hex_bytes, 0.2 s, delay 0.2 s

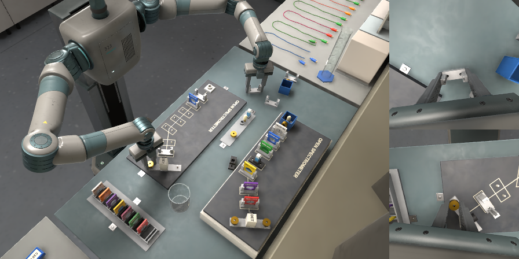R -185 1215 664, -1 100 0, 77 0 64, 27. L 302 1236 1101, 0 100 0, 100 0 9, 63. Base. Camera 1243, 0 82 57, 100 0 0

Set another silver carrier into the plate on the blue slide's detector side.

8038028007FE7FDD29D5D7D477F60C8037FC87F8D0800800800
